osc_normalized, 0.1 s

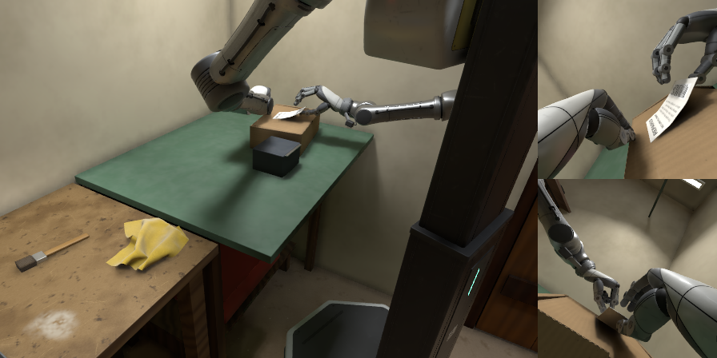R 558 -185 933, 76 41 -50, 44 24 87, 22, tips 15 30 134, 25 68 135, 7 68 135, -11 69 131. L 668 -124 902, 30 -54 -79, -38 69 -62, 0, tips 18 -47 134, 18 -57 136, 7 -48 71, -11 -45 63. Base. Camera -305 725 1350, 65 -58 -50, -65 -76 3

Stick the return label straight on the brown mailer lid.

[0.000, 0.000, 0.000, 0.000, 0.000, 0.000, 0.58, 0.000, 0.000, 0.000, 0.000, 0.000, 0.000, 0.000, 0.000, 0.000, 0.000, 0.000, 0.000, 0.000, 0.000, 0.000, 0.000, 0.000, 0.000, 1.00, 0.000, 0.000, 0.000, 0.000, 0.000, 0.000, 0.000, 0.000, 0.000, 0.000, 0.000, 0.000, 0.000, 0.000, 0.000]
